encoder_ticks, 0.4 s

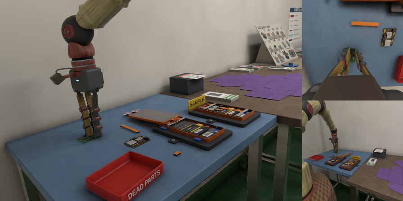R joints -52 51 9 63 2 59 115, 495 597 826, -4 -1 -100, -90 -44 4, 17. Torso joints 145. Base. Camera -174 650 1088, 91 -32 -28, -35 -93 -8
1461,2623,2151,2764,2065,2717,3356,17,145,0,0,2048

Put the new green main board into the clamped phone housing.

1461,2627,2154,2763,2066,2711,3355,17,145,0,0,2048
